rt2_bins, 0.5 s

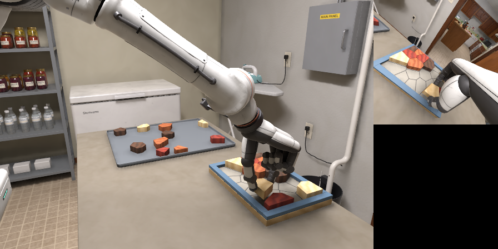R 801 -83 916, 0 0 -100, 99 12 0, 23, tips 21 35 176, 21 96 178, 9 63 92, -14 60 82, -31 59 74. Base. Camera 388 -586 1283, 35 88 -32, 93 -38 -2

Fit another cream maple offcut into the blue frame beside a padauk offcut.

0 127 127 113 128 128 128 241 127 128 128 128 128 128 128 128 128 128 128 128 128 128 128 128 128 128
